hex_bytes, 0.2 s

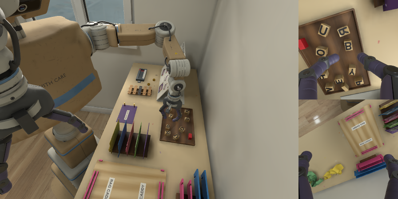R -179 280 147, 0 100 0, 61 0 79, 126, tips 0 -74 146, 0 74 147. L 132 635 542, 0 100 -1, -92 0 38, 32, tips 0 24 146, 0 -24 147. Base. Camera 737, 2 68 73, 100 -4 0

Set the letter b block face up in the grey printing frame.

7FC7FB8028008008000008008008008008008007D98059177FA7EA72FBF8800800800800800800800800800
